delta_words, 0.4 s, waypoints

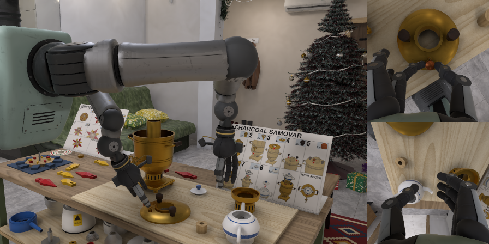R 139 379 989, 0 100 -1, 45 1 89, 39, tips 0 -29 145, 23 28 147, 0 27 147, -23 27 147. L -125 466 1017, 45 87 19, 35 2 -94, 17, tips 0 23 145, 23 -83 142, 0 -12 146, -23 -83 142. Base. Camera 536, 0 19 98, 100 -1 0

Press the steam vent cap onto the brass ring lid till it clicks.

R right 0 open 1t500501500i500500500m500500500r500500500 L right 11 down 10 away 5 close 15t500495499i500500500m500507498r500500500 B500500500
